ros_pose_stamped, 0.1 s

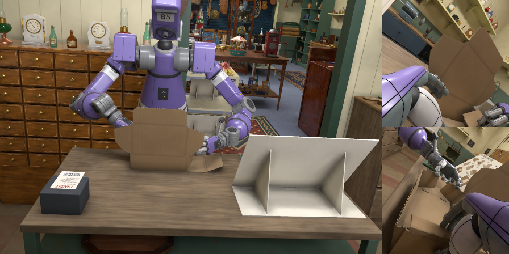R 460 -95 62, 5 18 -98, 28 94 19, 41, tips 15 19 125, 23 73 126, 6 77 125, -10 40 65. L 469 114 83, -2 -98 -18, -100 4 -7, 63, tips 16 -12 124, 23 -88 126, 7 -91 125, -10 -40 64. Base. Camera 1776 22 630, -94 7 -33, 5 100 7
right_pose: {position: {x: 0.4601, y: -0.0947, z: 0.0619}, orientation: {x: 0.141, y: 0.986, z: 0.093, w: 0.010}}
right_gripper: {position: 0.0408}
right_thumb: {thumb_x: 0.0150, thumb_y: 0.0193, thumb_z: 0.1246}
right_index: {index_x: 0.0235, index_y: 0.0734, index_z: 0.1257}
right_middle: {middle_x: 0.0065, middle_y: 0.0769, middle_z: 0.1252}
right_ring: {ring_x: -0.0104, ring_y: 0.0403, ring_z: 0.0653}
left_pose: {position: {x: 0.4689, y: 0.1137, z: 0.0834}, orientation: {x: 0.515, y: -0.568, z: 0.465, w: 0.443}}
left_gripper: {position: 0.0626}
left_thumb: {thumb_x: 0.0158, thumb_y: -0.0116, thumb_z: 0.1244}
left_index: {index_x: 0.0233, index_y: -0.0877, index_z: 0.1256}
left_middle: {middle_x: 0.0073, middle_y: -0.0906, middle_z: 0.1250}
left_ring: {ring_x: -0.0101, ring_y: -0.0401, ring_z: 0.0639}
base: {forward: 0.0000, left: 0.0000, turn_left: 0.000}

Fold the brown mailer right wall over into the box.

right_pose: {position: {x: 0.4603, y: -0.0948, z: 0.0616}, orientation: {x: 0.141, y: 0.986, z: 0.092, w: 0.010}}
right_gripper: {position: 0.0386}
right_thumb: {thumb_x: 0.0149, thumb_y: 0.0207, thumb_z: 0.1245}
right_index: {index_x: 0.0234, index_y: 0.0733, index_z: 0.1257}
right_middle: {middle_x: 0.0063, middle_y: 0.0753, middle_z: 0.1250}
right_ring: {ring_x: -0.0104, ring_y: 0.0403, ring_z: 0.0654}
left_pose: {position: {x: 0.4677, y: 0.1131, z: 0.0813}, orientation: {x: 0.516, y: -0.566, z: 0.464, w: 0.445}}
left_gripper: {position: 0.0542}
left_thumb: {thumb_x: 0.0154, thumb_y: -0.0140, thumb_z: 0.1244}
left_index: {index_x: 0.0233, index_y: -0.0841, index_z: 0.1256}
left_middle: {middle_x: 0.0062, middle_y: -0.0852, middle_z: 0.1250}
left_ring: {ring_x: -0.0101, ring_y: -0.0401, ring_z: 0.0610}
base: {forward: 0.0000, left: 0.0001, turn_left: 0.000}
